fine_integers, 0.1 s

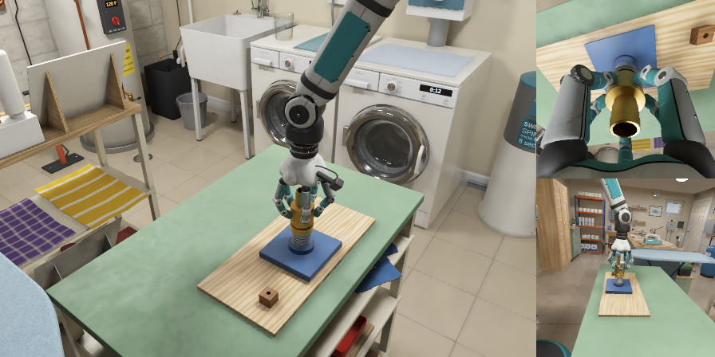R 578 48 144, 0 0 -100, 98 22 0, 49, tips 0 -32 146, 30 -11 146, 19 26 146, -20 26 146, -32 -10 147. Base. Camera 267 775 730, 41 -74 -54, -88 -47 -2
57815,4750,14409,19565,24515,-23,4891,0,-3249,14623,2996,-1078,14611,1900,2577,14640,-1964,2635,14617,-3151,-1036,14707,0,0,0

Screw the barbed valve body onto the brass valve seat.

57888,4754,14513,24608,19508,63,3429,0,-2050,14143,1393,-744,13909,961,1288,14026,-1139,1250,14002,-1174,-540,13829,-1,1,2
